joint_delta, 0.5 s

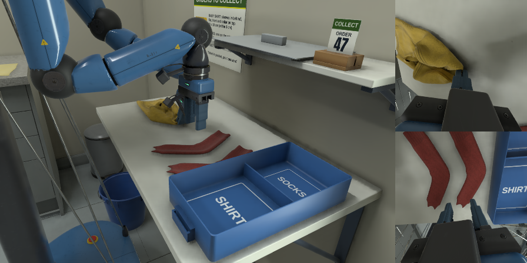R joints 9 -6 116 0 -110 -16, 386 -264 957, 0 0 -100, 12 -99 0, 41. L joints -40 31 41 -20 -92 46, 461 -7 846, -3 47 -88, 4 -88 -47, 2. Torso joints 806. Base. Camera 73 -860 1257, 43 79 -44, 88 -47 1

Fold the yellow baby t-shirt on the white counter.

L499500500498500501510 B500500500
